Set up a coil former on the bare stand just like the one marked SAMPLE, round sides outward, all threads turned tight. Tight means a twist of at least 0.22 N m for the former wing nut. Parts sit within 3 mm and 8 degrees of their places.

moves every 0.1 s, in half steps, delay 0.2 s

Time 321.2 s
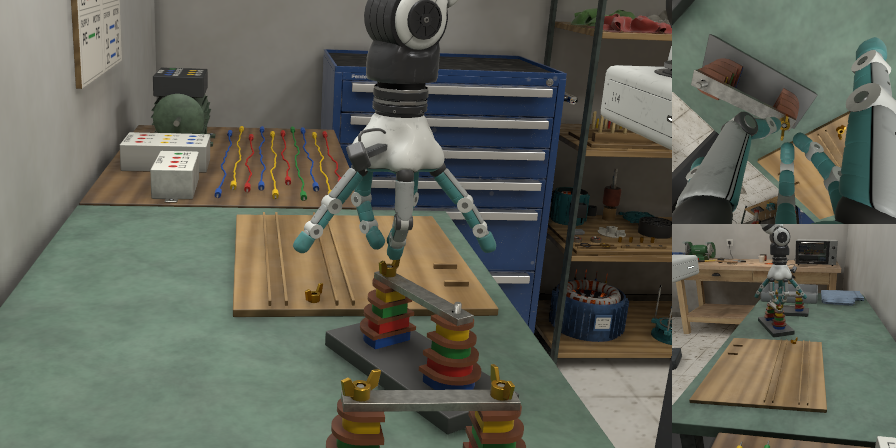C518 R519574474500600500487500599022t500480647i608465633m512515647r492517647l395466635e579435505

Rt500501499i503499497
R501496504m499499499r500499500l498499499
R498484509500496500500t500501500m499499500
R493470516500490500500
R476460540500478502500
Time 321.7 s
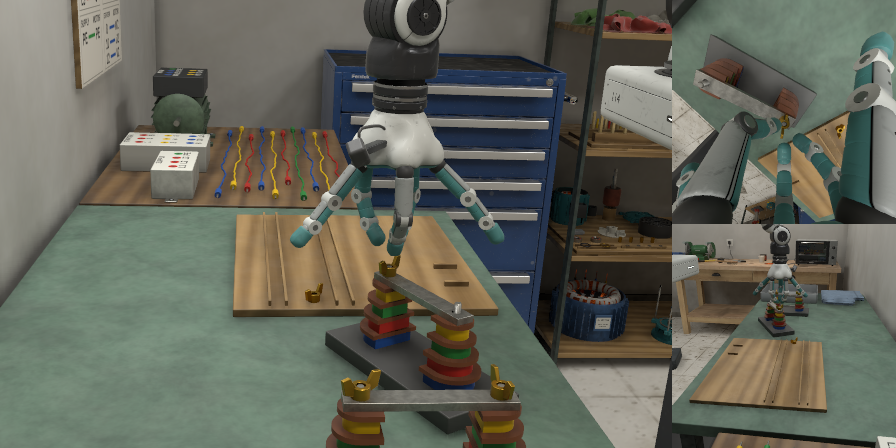C518 R518573474500600500487500599022t500481646i611464631m512515647r489515647l388463629e579435505

R462460564500468500500
R449474582500458500500
R443496589500450500500
R446526586500446500500
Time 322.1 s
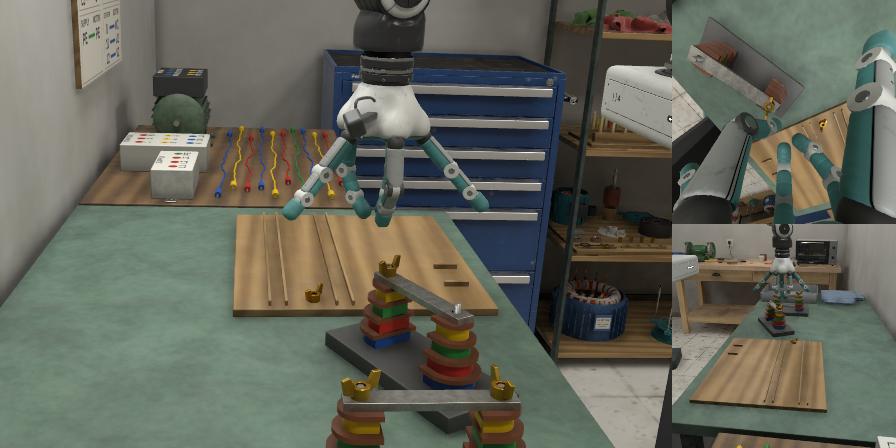C518 R513566482500600500472500596020t500482647i611464631m511514647r489515646l387463629e581432511

R453554579500444500500
R463576562500446502500
R472588546500452502500
R484584528500462502500
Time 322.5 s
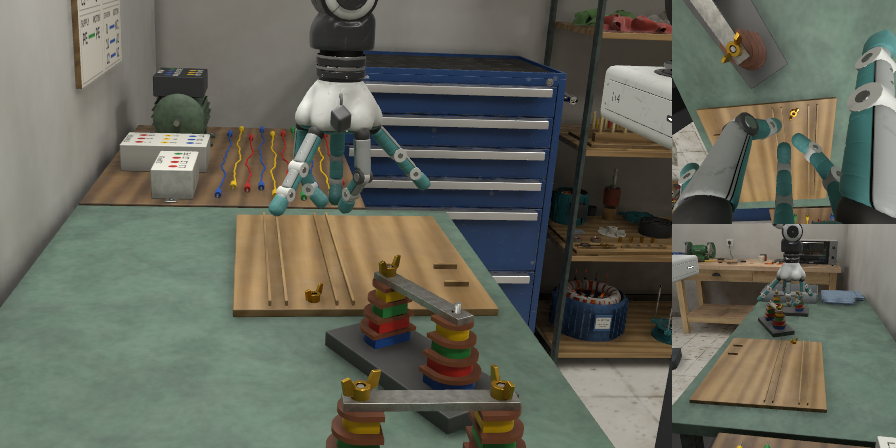C518 R501571500501600499436501577020t500482647i611464631m511514647r489515646l387463629e572437517

R493572516500474502500
R500548508500484502500
R501526504
R502508501500498500500
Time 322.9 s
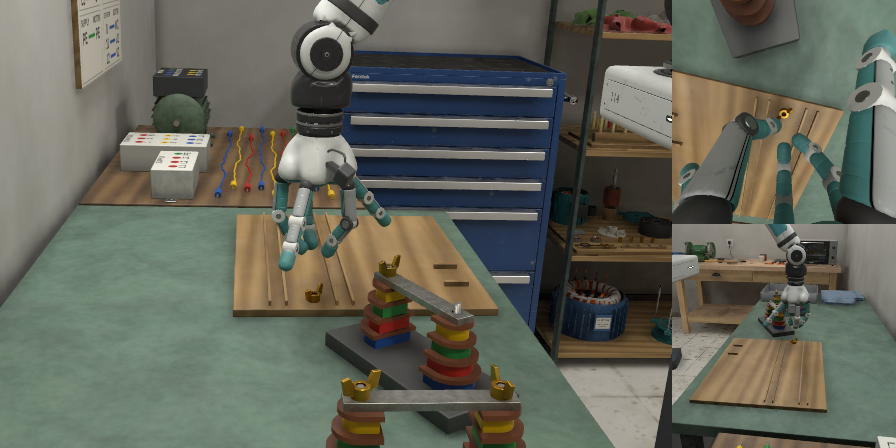C518 R496589507500600500417501556020t500482647i611464631m511514647r489515646l387463629e561448519

hold
R500498502
hold
hold
hold
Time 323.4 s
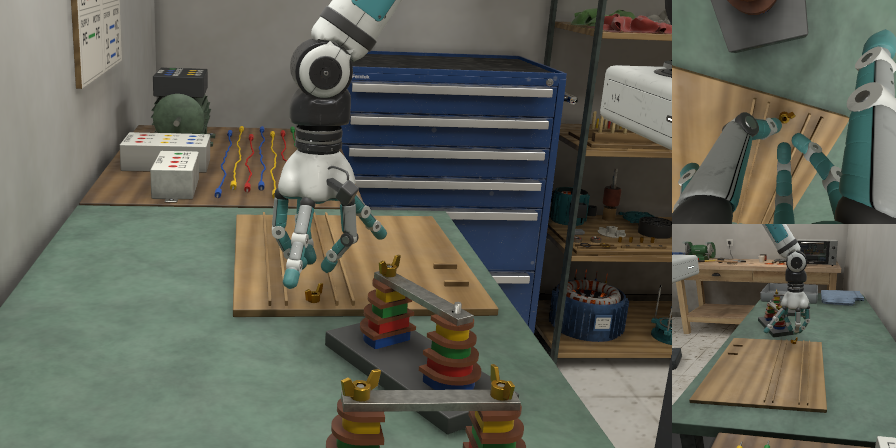C518 R496593507501600500415501553020t500482647i611464631m511514647r489515646l387463629e559451519

R502514500500502502500
R504530499500504502500
R502536501500504500500
R502534501
R502528501
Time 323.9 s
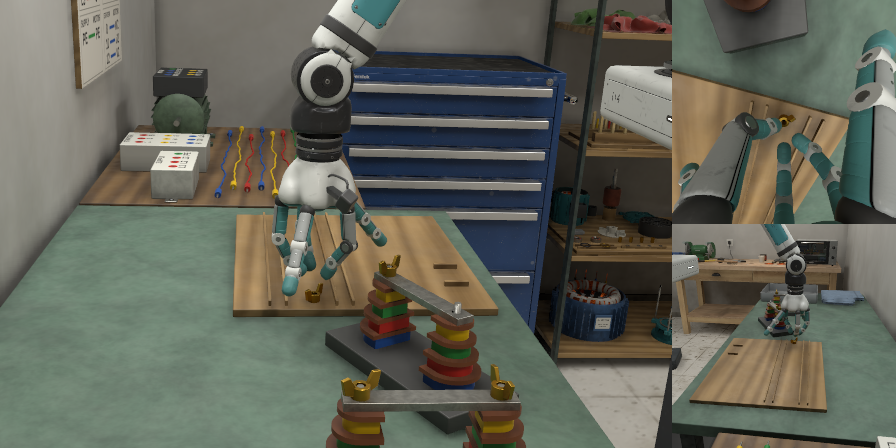C518 R497597507500600500416500554020t500482647i611464631m511514647r489515646l387463629e558453518

R502522501
R502516501
R500508502
R500502502
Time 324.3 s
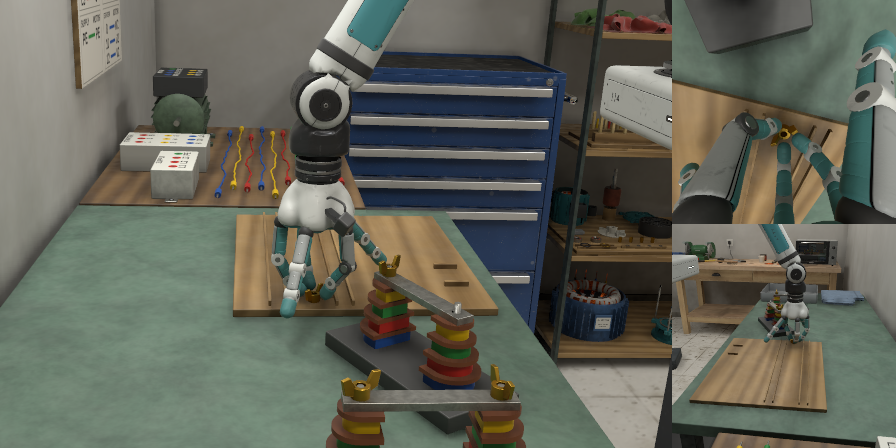C518 R497603507500600500416500555020t500482647i611464631m511514647r489515646l387463629e555457518

hold
Rt500502500m498498500r501499500
Rt500506500m496496500r503496500
hold
Rt500506500m497495500r503496500
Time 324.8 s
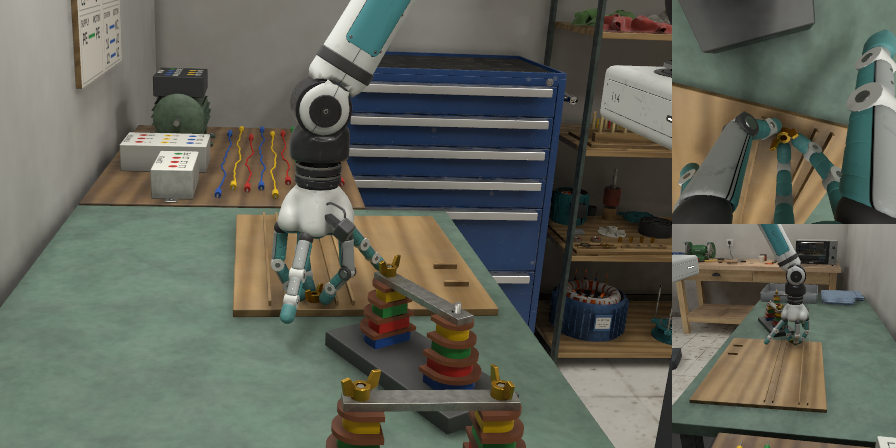C518 R496605507500600500416500555020t500482647i611464631m511514647r490515647l387463629e554458517

Rt500503498i501500499m498498498r501498498
Rt500506496i500500499m497495496r503496497l501501501
Rt500509494i497501503m495493494r504494495l505502504
Rt500510495i494502505r505493496l506502505
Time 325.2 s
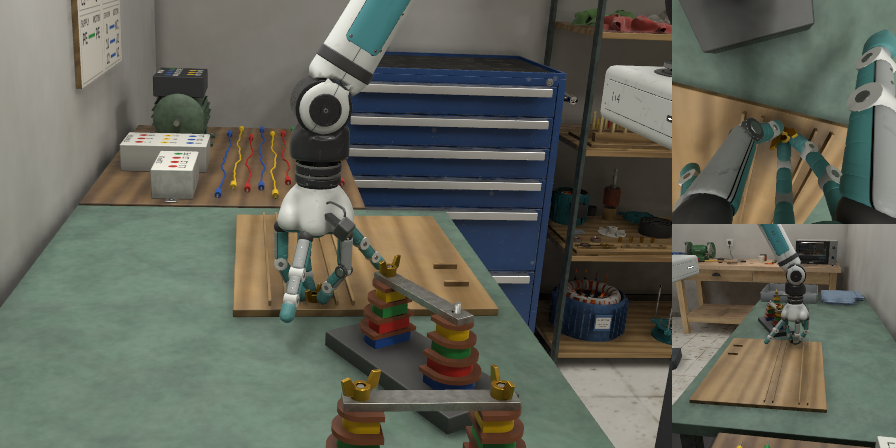C518 R496604507500600500416500555013t500485648i611464631m508512648r491512647l387463629e554458517

Rt500509495i494502505l506502505
Ri494502504m496494497l506502505
Ri495501504r504493496l506502505
R502492501t500508496i496501503m496495497r503494496l506502504
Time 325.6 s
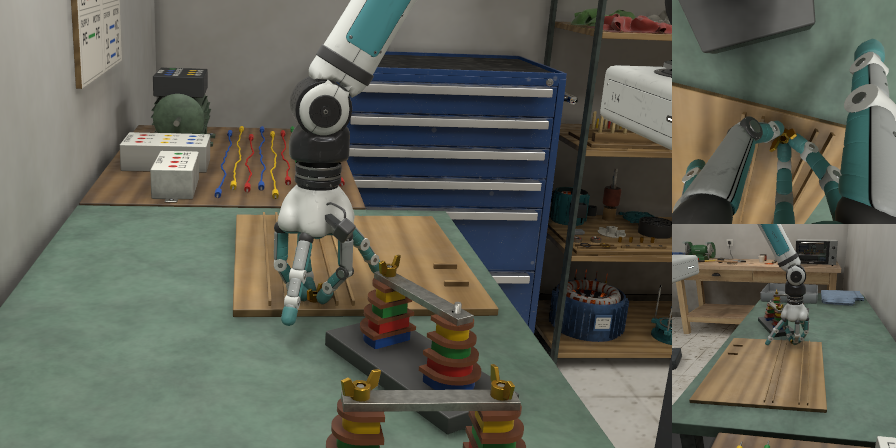C518 R497605507500600500416500555012t500486647i605466636m508511646r492512646l393465634e554458517

R502484501t500509495i495502503m496494496r504493496l506502504
R500478502t500506497i498501501m497496497r502495497l506502504
R500474502l506502504
R502470501i498501501m497496498
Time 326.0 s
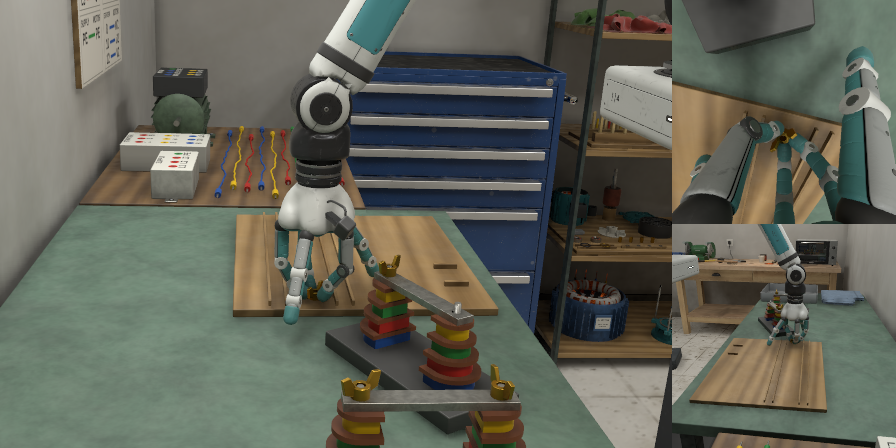C518 R497603507500600500416500555012t500486647i599468640m508511646r492512646l401468640e555457518

R502468501i496501502l502501501
R500468502
R500472502i496501502
R502482501i496501502l501500500
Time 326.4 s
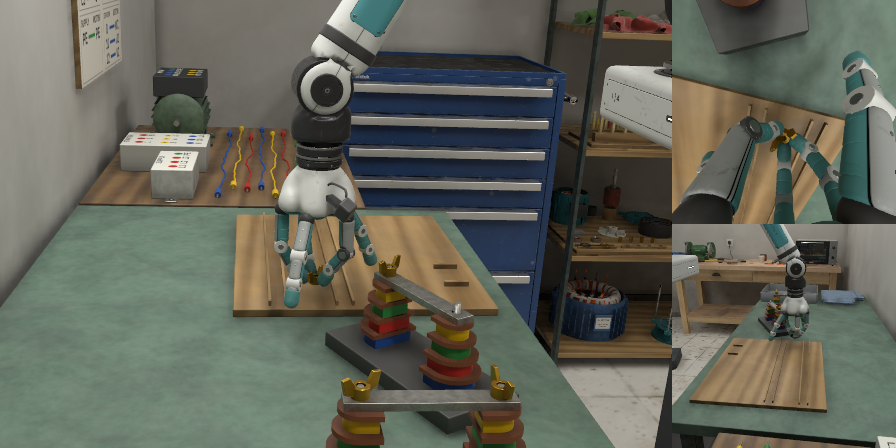C518 R497597507500600500416500555012t500486647i596469642m508511647r491512646l406469643e557453518

hold
R500498502l502501501
hold
hold
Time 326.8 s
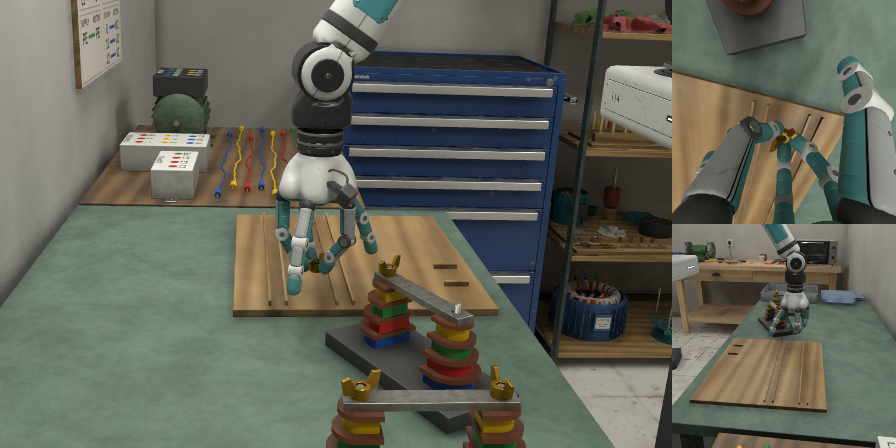C518 R497594507500600500416500555012t500486647i592470644m508511647r491512646l407470643e559451518

hold
R502482501500498500500
R505462497500496500500
R513438485500492500500
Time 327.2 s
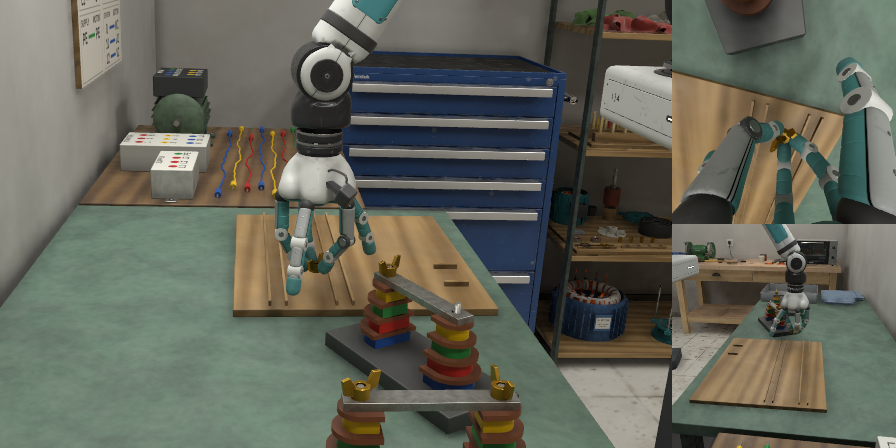C518 R497594507500600500416500554012t500486647i591470644m508511647r491512646l408471644e559451518

R522424472500488500500
R533418455500484500500t500507496m497495497r502494497l501500500
R543424439500482498500t500508496i498501501r503493497l502500501
R549436427500480498500t500509495m496494496r503493496
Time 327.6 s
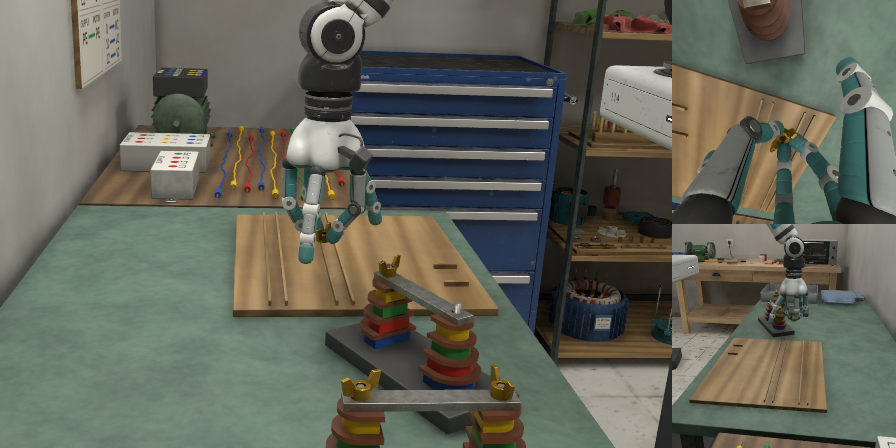C518 R500580502500600500412500548012t500486647i591470644m508511647r491512646l408471644e566443518

R553448420500478500500r504493496
R559462417498476500500
R562474412498476499500l501500500
R561486410500478498500
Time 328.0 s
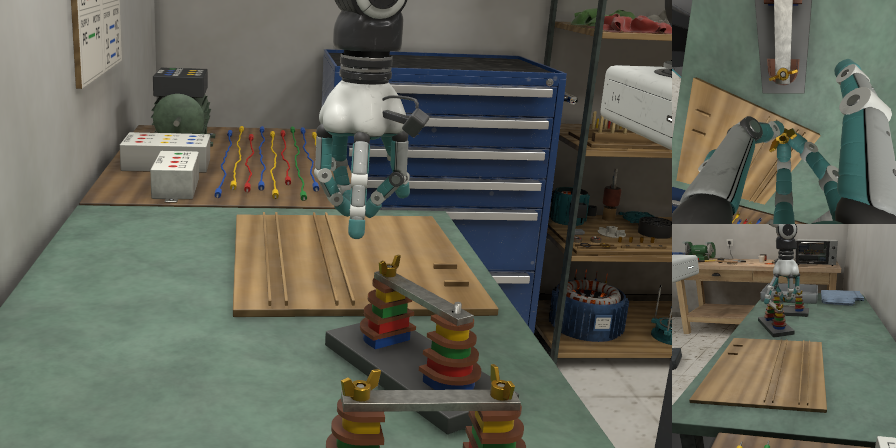C518 R511567485499600500406499533012t500486647i590471645m508511646r491512646l410471645e578434512

R561494410500478498500
R560500412498480499500t500508496i499500500m497495497r503494497
R558504415498482500500t500508495r504493496
R553510426498486500500t500509495m496494497
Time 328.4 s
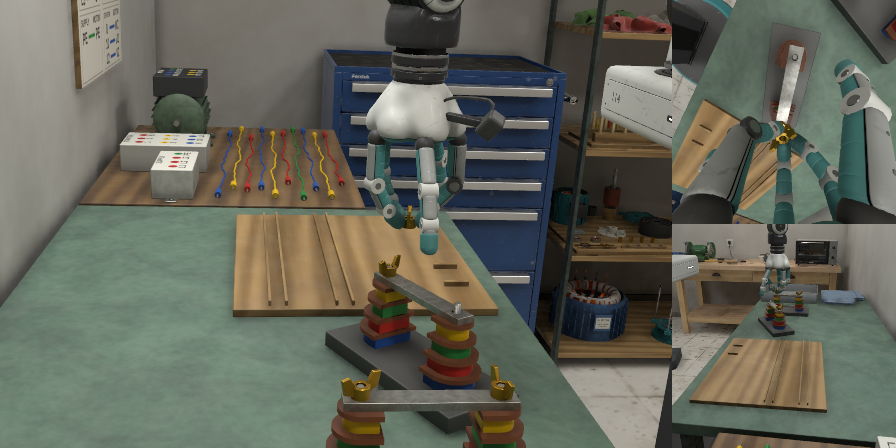C518 R524565465500600500401500517012t500486647i590471645m508511646r491512646l411471645e586431505

R542514441498490499500
R525514466498494499500t500507496m497495497r503494497
R513512485m497496497
Rt500506497r502494497
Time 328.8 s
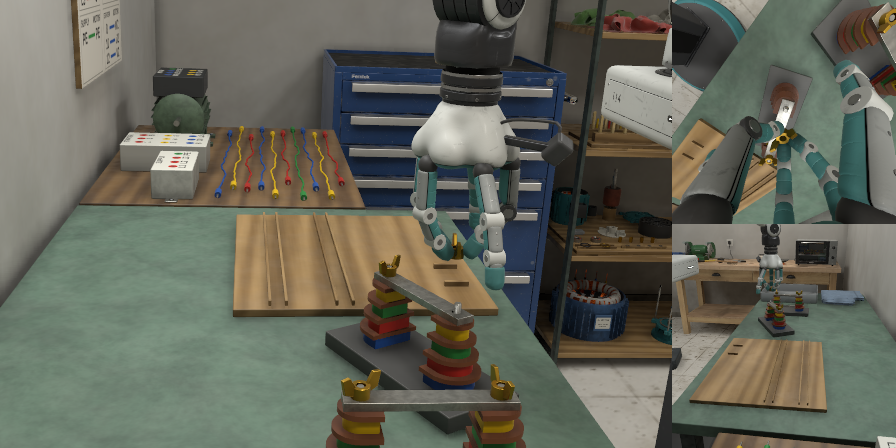C518 R534567450500600500400500507012t500486646i589471645m508511647r491512646l411471645e589432497

Ri501500500l499500500
Rm498496498
R502498501
R502500501
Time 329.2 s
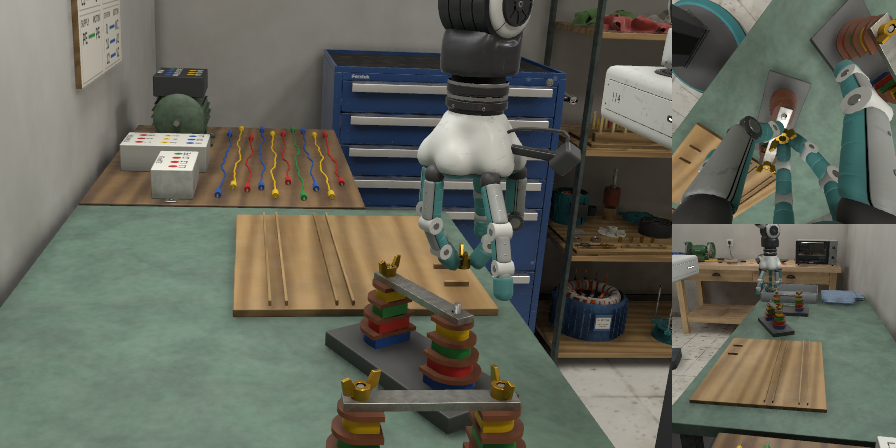C518 R535569448501600499400501507012t500486647i589471645m507511646r491512646l410471645e589433496

R502512501
R502522500502498500500i501500499r503495497
R500526500
R502524501
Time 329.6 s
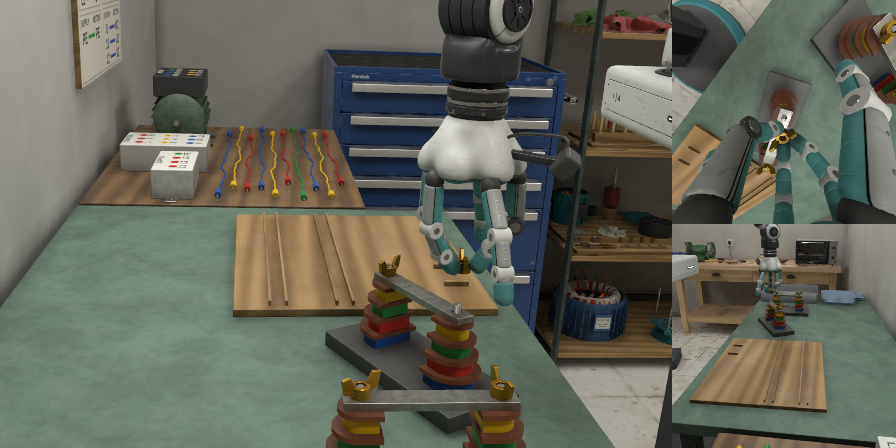C518 R535571448501600499400501507012t500486647i590471645m508511646r491512646l410471645e588434495

R502522501
R502520501
R500514502
R503508503
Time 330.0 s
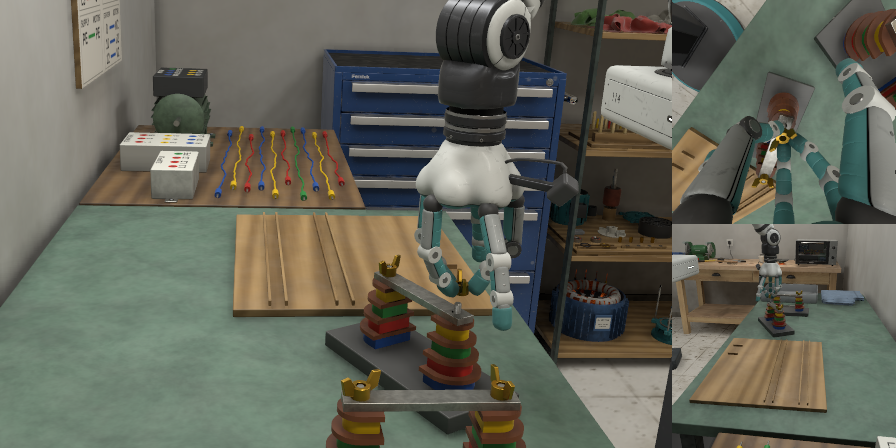C518 R535576448501600500400501506012t500486647i591471644m508511647r491512646l410471645e586437493

R503506503
R502504501
R500504502
R500504502
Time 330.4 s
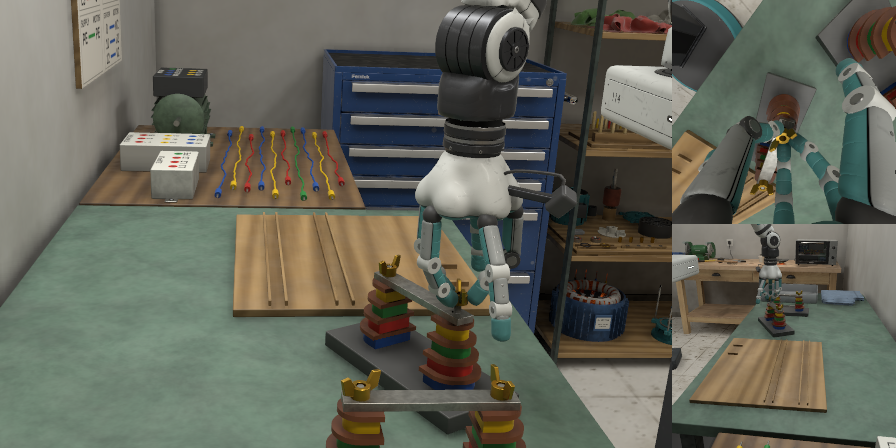C518 R535579448501600500400501506012t500486647i591471644m508511647r491512646l410471645e584438492

R502504501
R502504501500504500500
R502500501500524500500
R503500503500548500500t499507496r504493496
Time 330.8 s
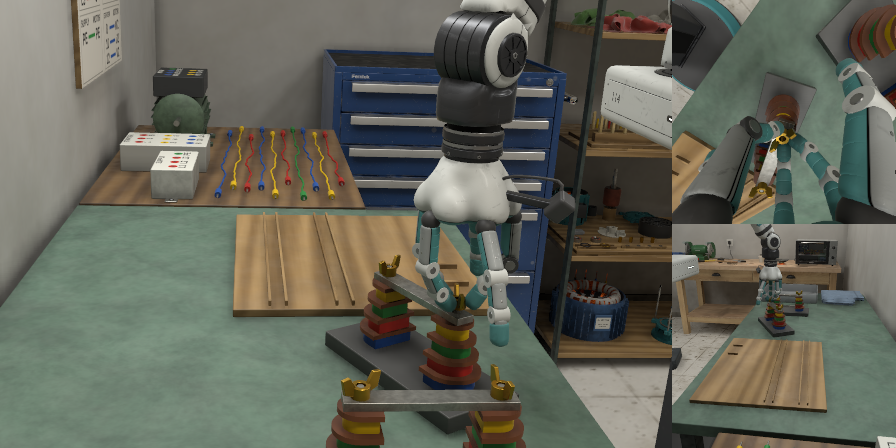C518 R535580448501600500400501506012t500487646i591471644m508511646r491513647l410471645e584439491

R503500503500566500500i499500501m497495497r504492496
R503498503500576500500t499508496m495495497r503491496l501500500
R503498503500580502500
R503498503500580502500r503490495
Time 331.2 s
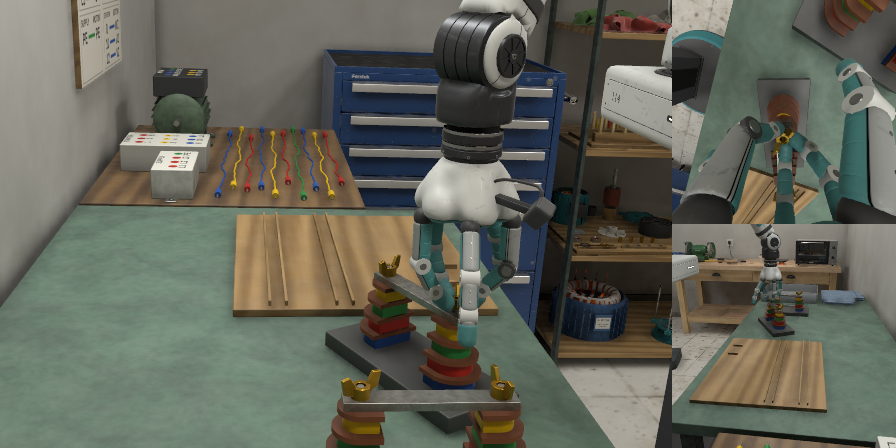C518 R535580448501600500410501544012t500487646i591471644m509510646r492513646l410471645e583439491

R503498503500572500500i499500500m494496496
R503500503500558500500
R505500503500532500500
R505498503500510500500
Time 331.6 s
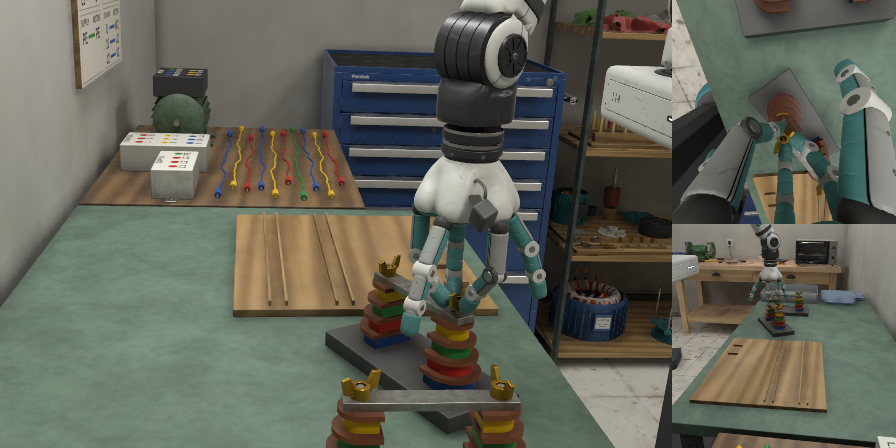C518 R535580448500600500447500585011t500487646i589471645m509510646r493513646l411471645e584439491

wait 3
R503498503t500504498m497498499r501495498
R503496503t500501500m500499500r500499500
R500494502t500499500m500501500r500501500
R496494501r499501500
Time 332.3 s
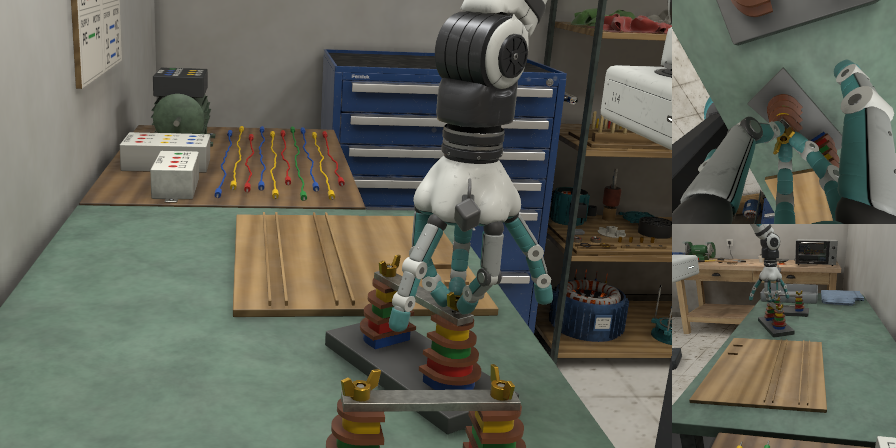C518 R535580448500600500456500590012t500487646i589471645m509510646r493513646l411471645e584439491

R490492502t500499499m500501499
R484492504r499501499
R481494506t500496499i502500499m503505500r497504500l498500499
R478496513t500491499i511496494m505508500r494506500l488496494
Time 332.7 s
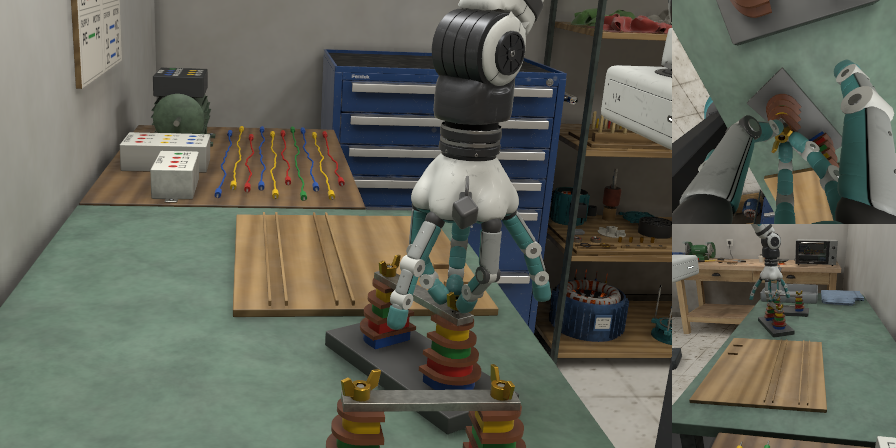C518 R534579448500600500455500589015t500484647i589471645m509511646r492515647l411471645e583439492

R477496524t500489499i516495491m506509501r493507501l487496492
R479496532t500492498i513496492r495504500l487496492
R490498535500490500500t500496498i512496491l488496491
R502498536500478502500t500501498i509497492l490497492
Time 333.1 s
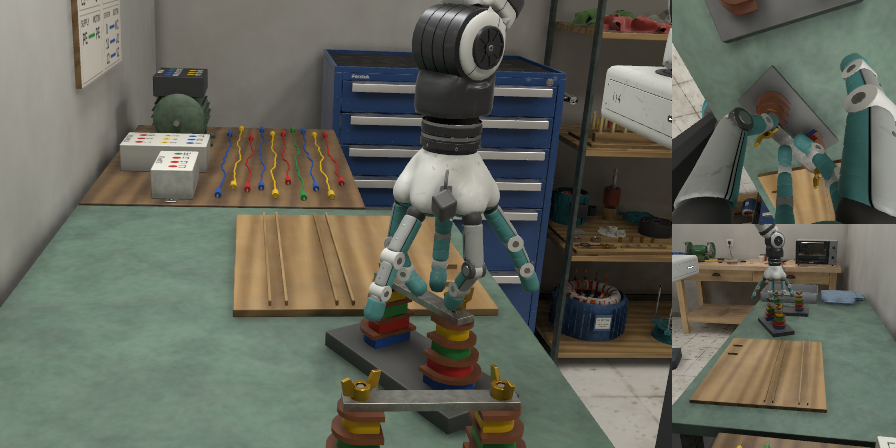C518 R529579451500600500455500589033t500473647i598468640m514517646r487520646l402468641e581439493

R517498529500472502500t500504499i507498494m500501500l493498494
R531498519500470500500t500506499
R538498506500470498500t500505500
R537500489501468498500
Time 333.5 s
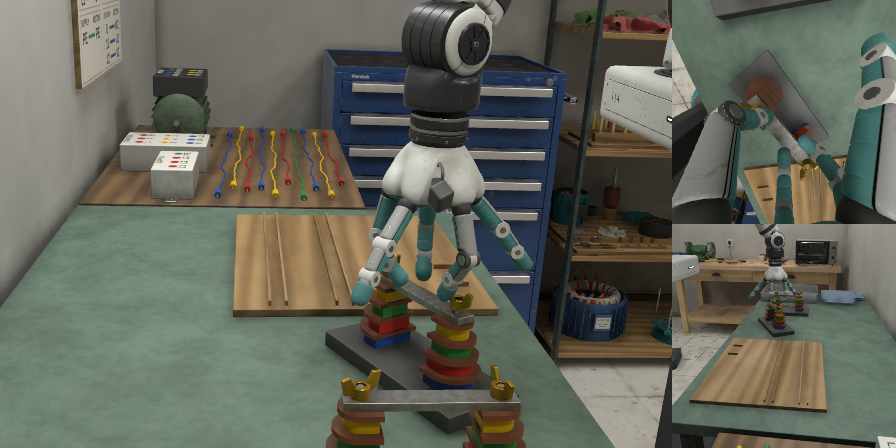C518 R528579457499600500444500583040t500469646i611464631m516521647r485521646l390464631e581438496

R524502472502466500500t500500502
R509502461500466500500
R492500459500466500500t500495503l499500499
R479498462500466500500
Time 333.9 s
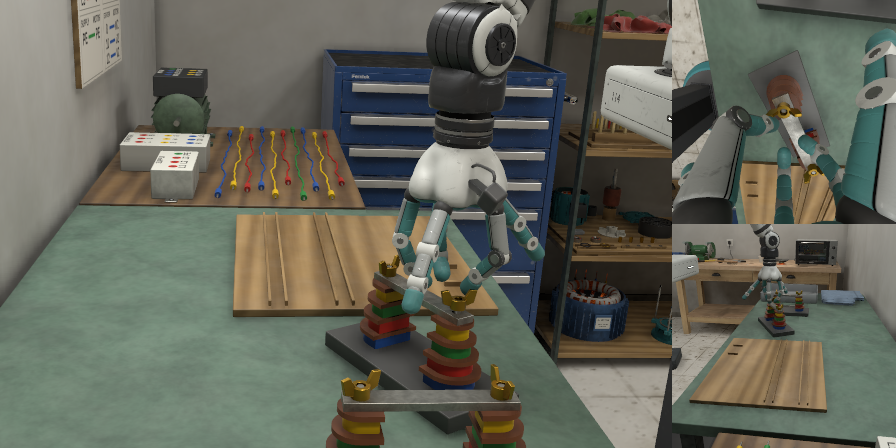C518 R534579455500600500427500568034t500478644i612464630m516521647r485521646l388464630e584436495

R467498473498466500500t500496502
R462498488498464500500
R464498506500464500500
R472498519500464500500
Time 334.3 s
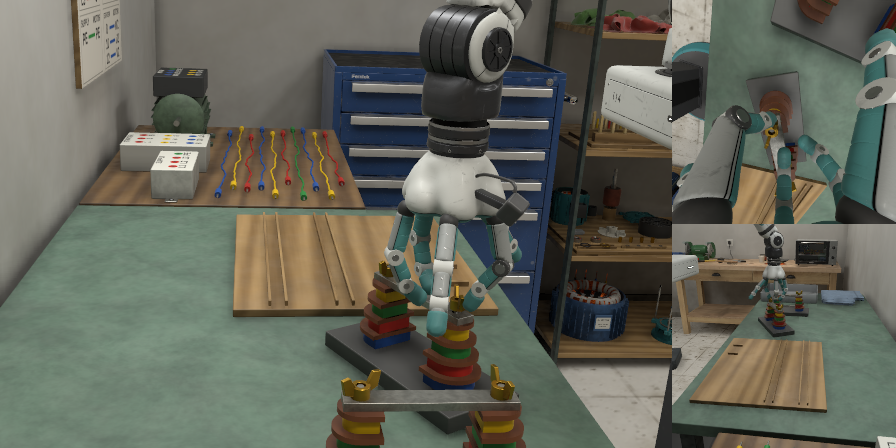C518 R530579447500600500411500546038t500471648i612464630m516521647r485521646l387464629e582440491

R488498527498464500500t500504498
R505498530499462502500t500505498
R523498528500462502500t500504498
R535500517502460500500t500503499
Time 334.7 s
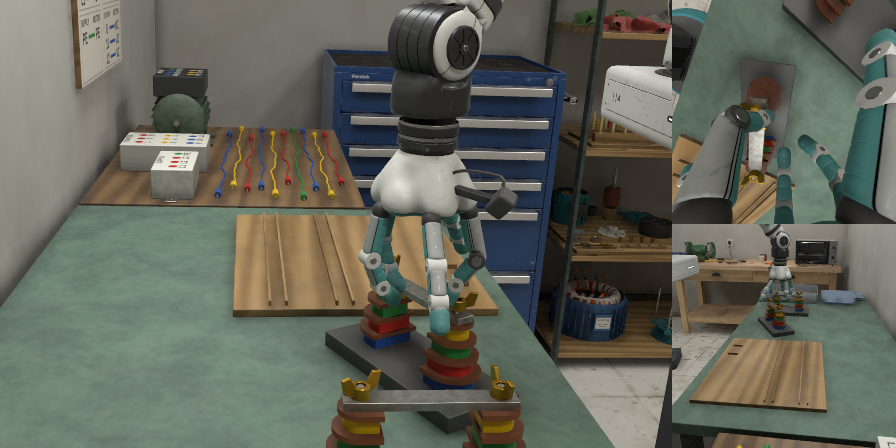C518 R524579449500600500402500520039t500470648i612464630m516521647r485521646l387464629e579442492

R541500499502460500500
R539500483500460500500t500497501
R532500468500460500500t500495502
R519500457500460500500t500494502
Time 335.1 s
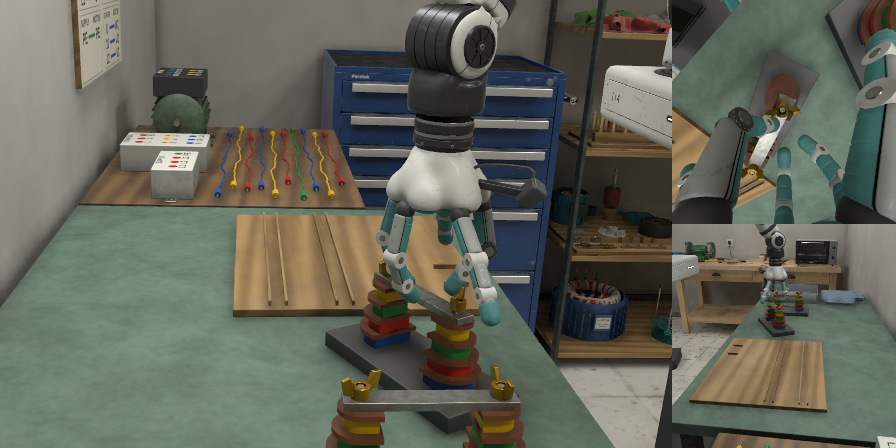C518 R529579452500600500400500491034t500478645i612464630m516521647r485521646l387464629e582439494

R502500454500460500500t500495502
R489500460500460500500t500498501
R478498474498460500500
R471498490498458500500t500503499
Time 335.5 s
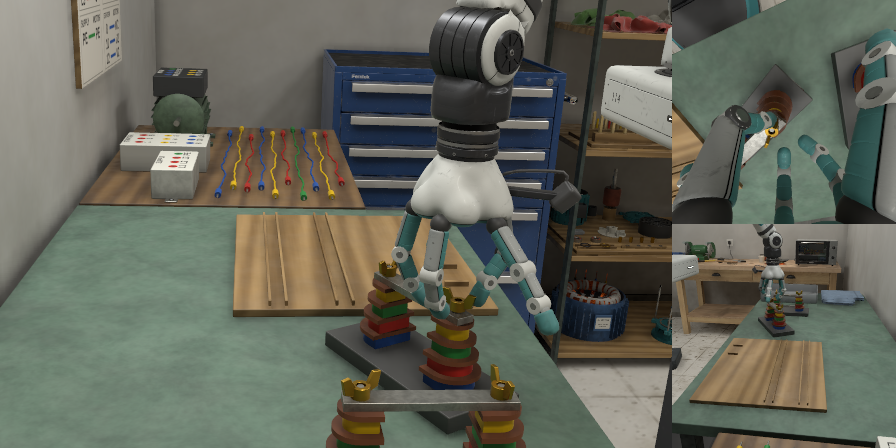C518 R532579444500600501408500461039t500471647i612464630m516521647r485521646l387464629e583440489

R473498506500458500500
R480498521500460500500t500505498
R497498533500460500500
R512498534500458500500t500502499
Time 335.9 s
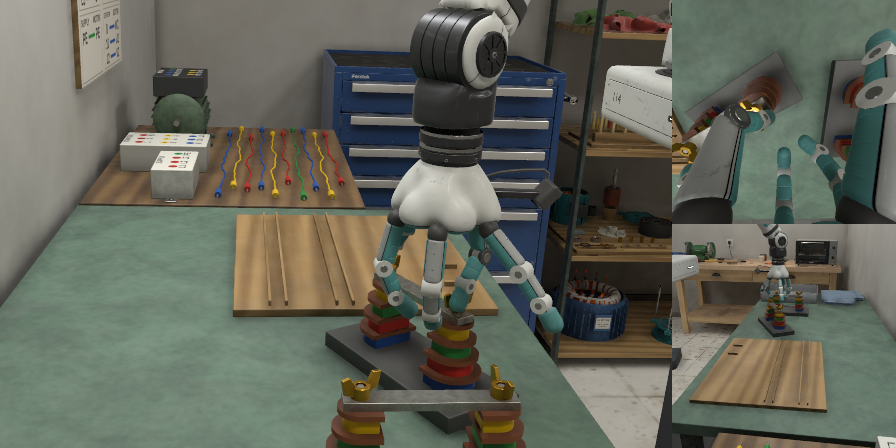C518 R527579440500600500425500434039t500471648i612464630m516521647r485521646l387464629e580443488

R531500528500458500500
R543500519500458500500t500497501
R548500503500458500500t500496502
R546498487500460500500t500495502
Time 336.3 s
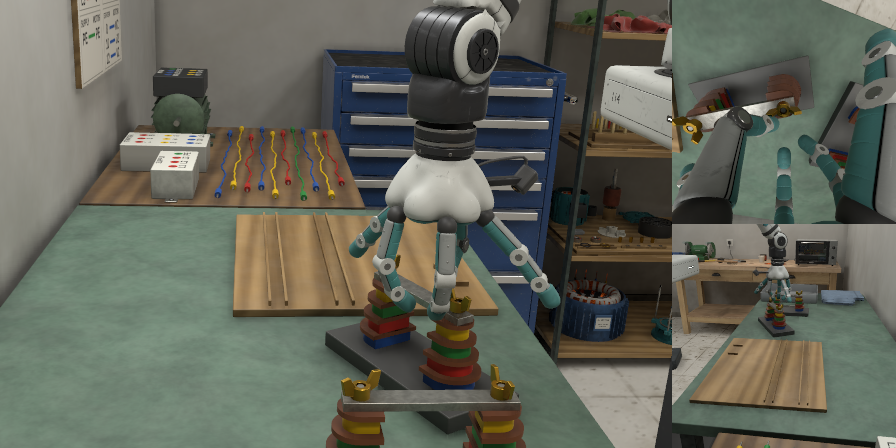C518 R528579446500600500449500414034t500477645i612464630m516521647r485521646l387464629e581441491

R537498475500460500500t500496502
R525498466500460500500
R506498464500460500500
R493500471498462500500t500503499
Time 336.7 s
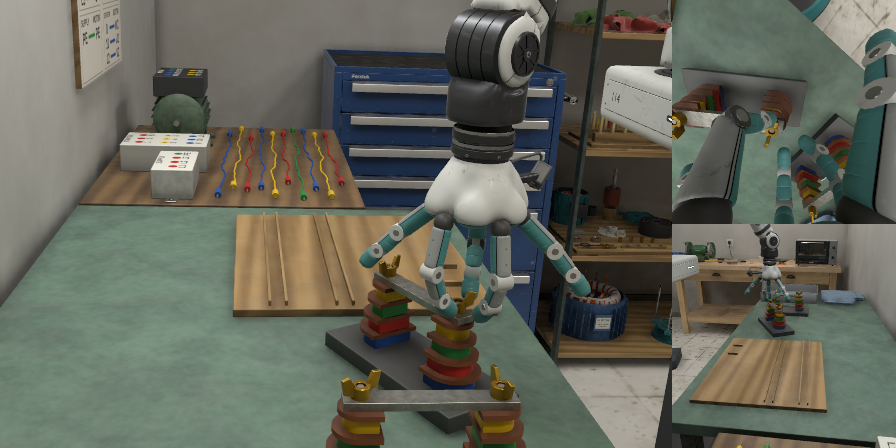C518 R537579444500600500478500402039t500471647i612464630m516521647r485521646l387464629e585439489

R480500484498462500500t500505498
R470498497498462500500t500505498
R470498513500462500500t500503499
R480498529500460500500
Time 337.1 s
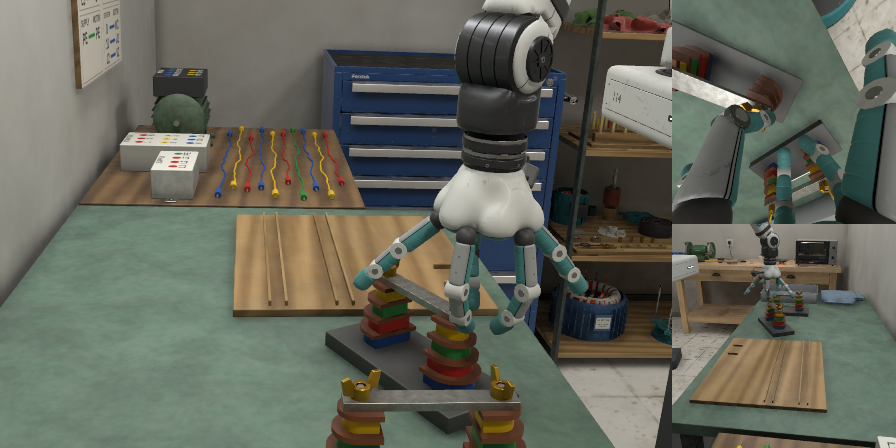C518 R537580438500600500508500400038t500472647i612464630m516521647r485521646l387464629e585441486

R497498540498462500500
R512498544498464500500t500496501
R529500538500464500500t500495502
R541500527500464500500t500495502
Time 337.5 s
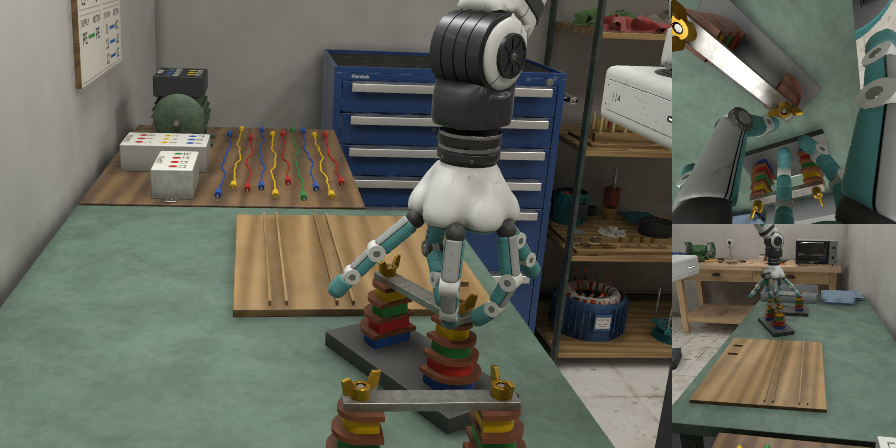C518 R533579442500600500537500407034t500477645i612464630m516521647r485521646l387464629e583441489

R546500512500466500500t500496502
R544498496500468500500
R533498482502468500500
R520498473500468500500t500503499
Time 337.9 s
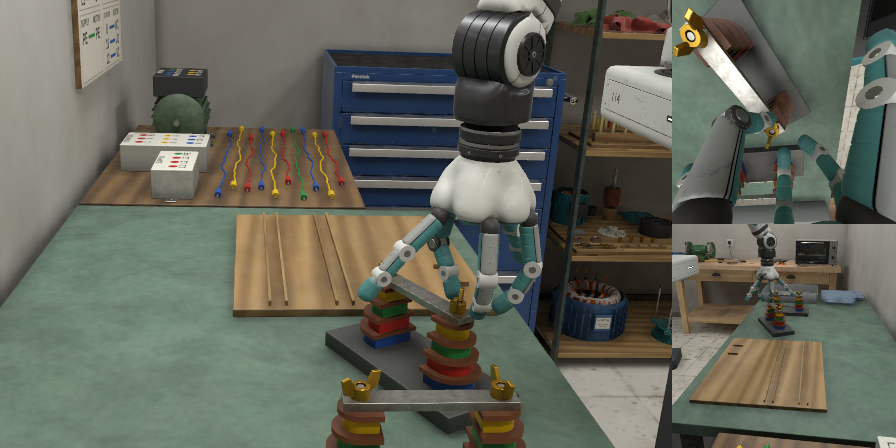C518 R540580447500600499561500420039t500471648i612464630m516521647r485521646l387464629e586437491

R506498474500468500500t500505498
R493498477500470500500t500506498
R481496482498470500500t500505498
R484498491498470500500
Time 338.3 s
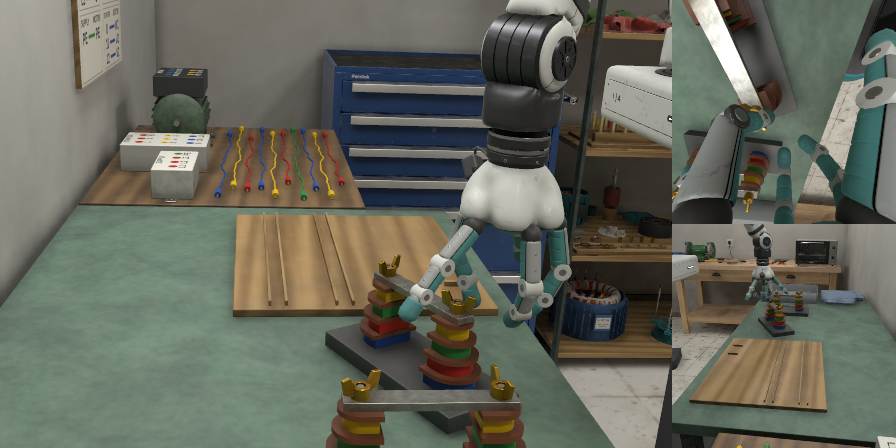C518 R545580443500600501578500438039t500470648i612464630m516521647r485521646l387464629e589437489

R486498501498472500500
R491496506500476500500t500497501
R499488504500486500500
R504480501t500495502
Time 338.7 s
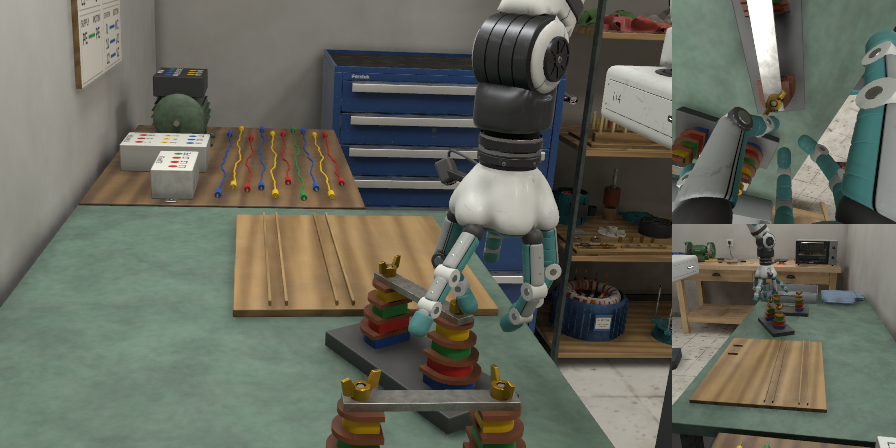C518 R542580441500600500590500456034t500477645i612464630m516521647r485521646l387464629e587439488

R505474503t500496502
R501472504t500500501m498498500r501499501
R494482512t500502500m499499499r501499500
R486494520t500507497i499500501m496495497r503495498l502500502
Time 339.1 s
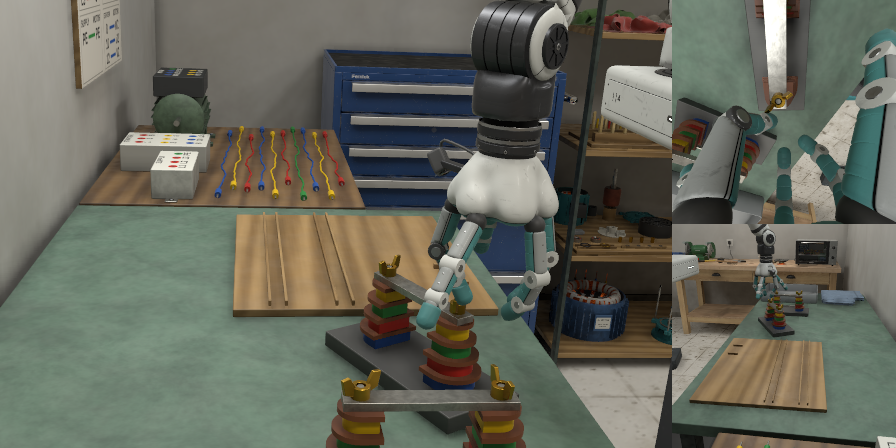C518 R542576441500600500593500462037t500473647i612464630m516521647r485521646l387464629e589437489

R478500528t500502500i501500499m499498500r501498500l500499500
R472500531t500503499i500499500m498498499r502497499l501500501
R480500527t500508496i496501503m496494497r505494497l503501503
R488498519t500501500i501500500m499500500r500499500l500501500
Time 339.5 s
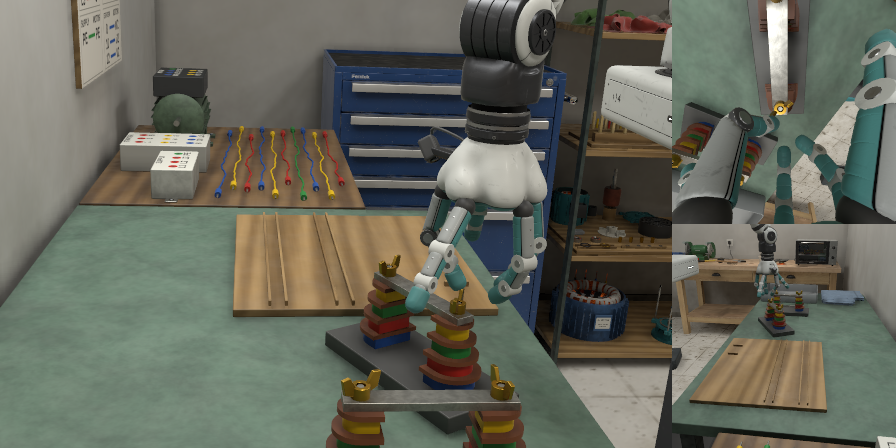C518 R538574445500600500593500462029t500478646i612464630m513518645r486519646l388463629e588436492

R494498510t500504499i498501502m498497499r502497499l501500501
Rt500495503i502499498m502503502r498503502l498499498
hold
Rm502503502
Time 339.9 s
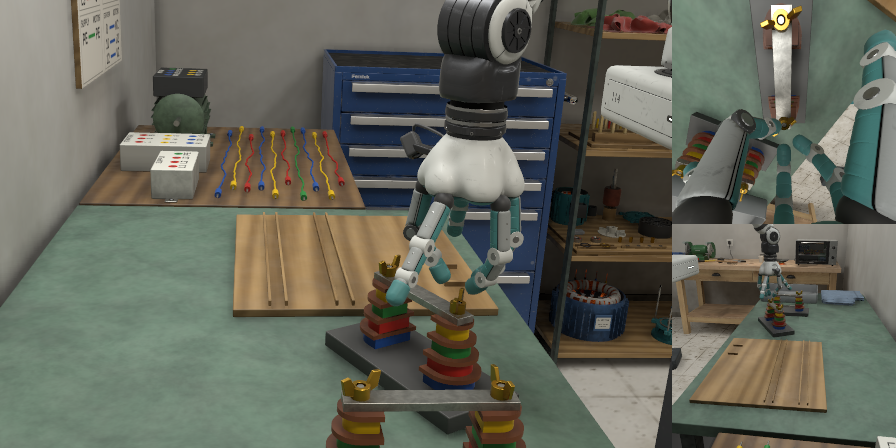C518 R535575448500600500592500462023t500481645i611464630m511516645r488516645l390464631e586436493

R502500501500498500500l499500499
R503506503500492500500
R503514503500488500500
R500522502
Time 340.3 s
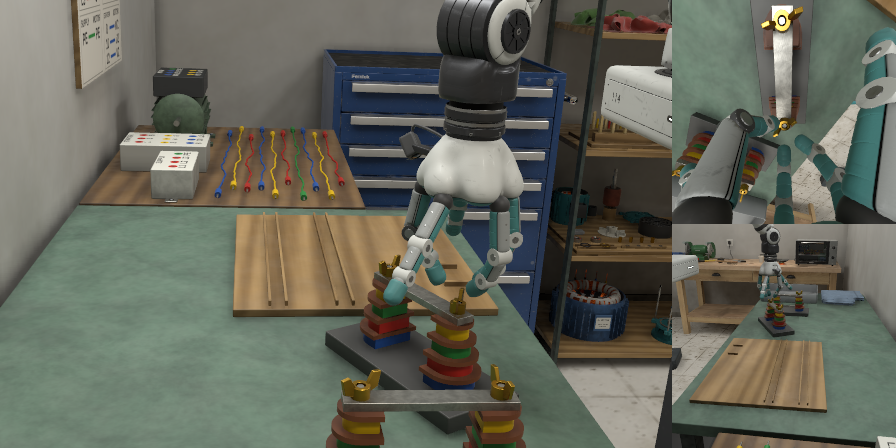C518 R535575448500600500593500463028t500477647i612463629m513518646r487518646l387463629e586436493

R500524502498498500500
R502518501
R502510501t500502500m499498500r501499500
Rt500505500m497496500r502496500
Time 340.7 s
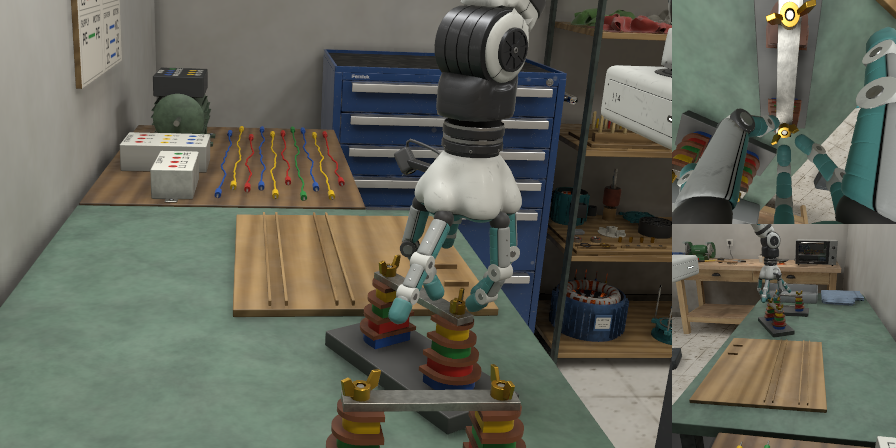C518 R535580449500600500595500468029t500477647i612463629m513518647r487518646l387463629e584438492

Rt500505500m497496500
Rt500505500m497496500r503496500
Rt500505500m497495500r503496500
Rt500505500m497495500r503496500
